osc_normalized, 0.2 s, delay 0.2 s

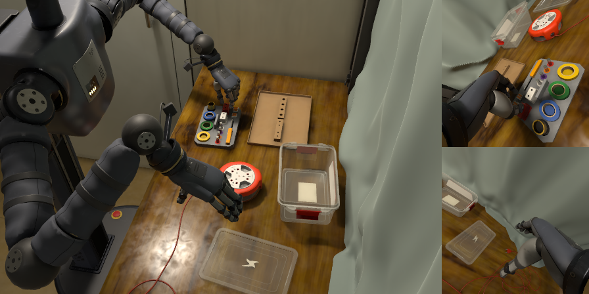R 490 -312 383, 0 0 -100, 100 0 0, 96, tips 15 -12 123, 21 106 124, 4 106 125, -13 107 122, -28 104 102. L 395 361 75, 3 -2 -100, -85 52 -4, 14, tips 15 -26 124, 15 -67 126, 6 -43 74, -10 -40 67, -21 -39 60. Base. Camera 646 -853 1123, -16 68 -72, 98 19 -4

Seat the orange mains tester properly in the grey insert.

[0.000, 0.000, 0.000, 0.000, 0.000, 0.000, -1.00, 0.000, 0.000, 0.000, 0.000, 0.000, 0.000, 0.000, 0.000, 0.000, 0.000, 0.000, 0.000, 0.000, 0.000, 0.000, 0.008, -0.034, -0.003, -0.003, -0.010, -0.216, 0.70, 0.000, 0.000, 0.000, 0.000, 0.000, 0.000, 0.000, 0.000, 0.000, 0.000, 0.000, 0.000, 0.000, 0.000, 0.000, 0.000, 0.000, 0.000]
